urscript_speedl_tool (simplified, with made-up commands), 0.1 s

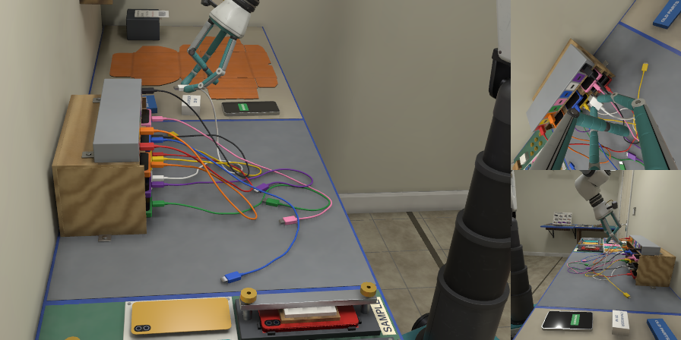R -121 545 1285, -54 82 -19, 77 57 27, 39, tips 0 53 154, 13 2 198, -12 2 198. Base. Camera 1596, 3 50 86, 100 -5 0

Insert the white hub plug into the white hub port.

speedl(in_tool([-0.062, -0.055, 0.080, -0.03, 0.15, 0.25]), a=5)
rq_move(220)
set_thumb([0.000, 0.000, 0.000])
set_index([0.000, 0.000, 0.000])
set_middle([0.000, 0.000, 0.000])
set_base([0.000, 0.000, 0.00])
